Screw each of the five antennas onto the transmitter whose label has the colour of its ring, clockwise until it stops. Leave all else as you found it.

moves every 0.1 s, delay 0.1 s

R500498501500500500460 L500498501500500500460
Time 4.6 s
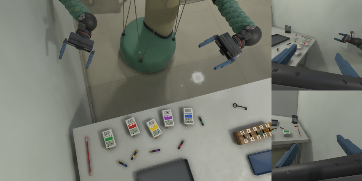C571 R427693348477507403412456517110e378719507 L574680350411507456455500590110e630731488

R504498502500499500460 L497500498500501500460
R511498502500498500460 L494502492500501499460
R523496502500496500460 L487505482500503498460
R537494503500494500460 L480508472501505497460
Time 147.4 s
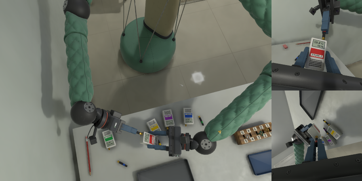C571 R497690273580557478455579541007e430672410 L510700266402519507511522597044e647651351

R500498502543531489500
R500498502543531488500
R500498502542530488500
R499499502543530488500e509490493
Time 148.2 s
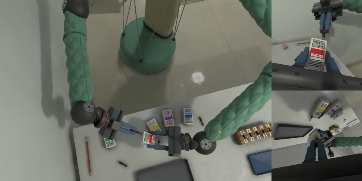C571 R497690273579557478543474586007e429672410 L510700266402519507511523597044e647651350

R500498503543531488500
R500498503542530488500
R500498503544530488500e510490493
R500498502543530488500
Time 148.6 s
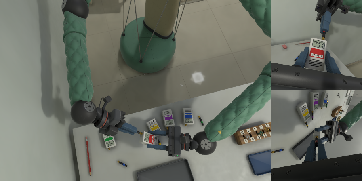C571 R497690273579556477561425526007e429672410 L510700266402519507512523597044e647651350

R500498503543530488500
R500498503543530488500
R500498503543530488500e509491493
R501497503543530488500
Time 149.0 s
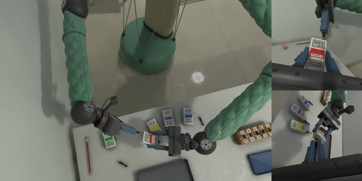C571 R496690273579557477541423450007e429671410 L510700266402519507512523597044e647651350

R501497503543530488500
R501497502543530488500
R500497502542529488500e510490493
R500497503542530488500
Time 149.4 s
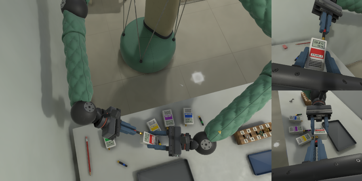C571 R497690273579557478495470405007e428671410 L510700266402519507511523597044e647651351

R500497503543531488500
R501497502542530488500
R501498502543530488500e511491493
R500498502533523491500
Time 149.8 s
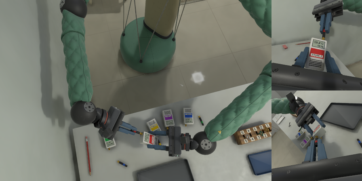C571 R497690273579557478452535419007e428670410 L510699266402519507511522597044e647651351

R500497502516512495500
R500497502
hold
hold
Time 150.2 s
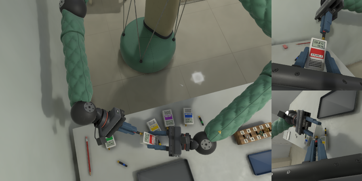C571 R497690273579557478442560446007e427670410 L510700266402519507511522597044e647651351

R500498502499500500510
R500498502500500500509
hold
hold
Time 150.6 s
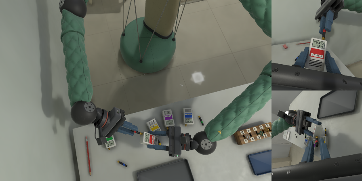C571 R497690273579557478442560446016e427670410 L510700266402519507511522597044e647651351

R500498502489493503500
R500498502472480508500
R499498502460471511500e512493493
R500497502457469512500
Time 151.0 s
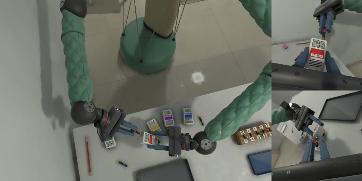C571 R497690273579557478451538421016e427670410 L510700266402519507511522597044e647651351

R500497502456469513500
R500498502455468513500
R500498502457469512500
R500498501456468512500e513494494
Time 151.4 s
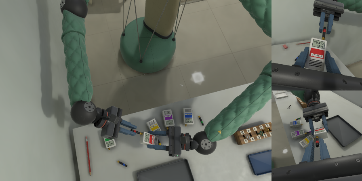C571 R497690273579557478494472404016e428670410 L510700266402519507511522597044e647651351

R500498501455468513500
R500497502456468513500
R500497502457469512500
R500498502456468512500e511494494
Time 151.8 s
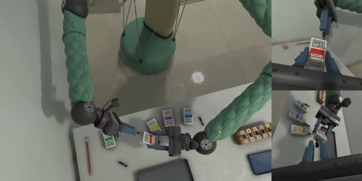C571 R497690273579557478541424450016e429671410 L510700266402519507511522597044e647651351

R500499502455468512500
R499497502455468513500
R500497502457469513500
R500497502456469512500e510493494
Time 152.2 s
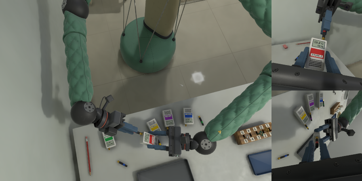C571 R497690273579557478561426529016e429672410 L510700266402519507511522597044e648651351

R500498502457469512500
R499498501456469512500
R500498501456469512500
R500498502456469513500
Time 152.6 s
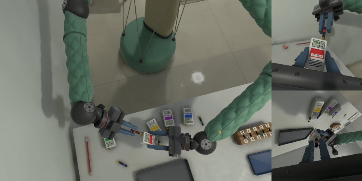C571 R497690273580557478541476588016e429672410 L510700266402519507511522597044e647651351

R500498502456468513500e510492495
R500498502456468512500
R499498502455468512500
R500498502456469512500
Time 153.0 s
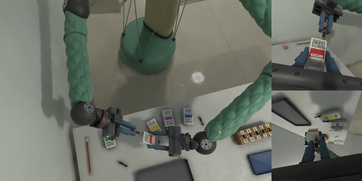C571 R497690273579557478494543590016e430672410 L510700266402519507511522597044e647651351

R500498502456469512500e509493494
R500498502456469512500
R499497502465475510500
R500497502484489505500
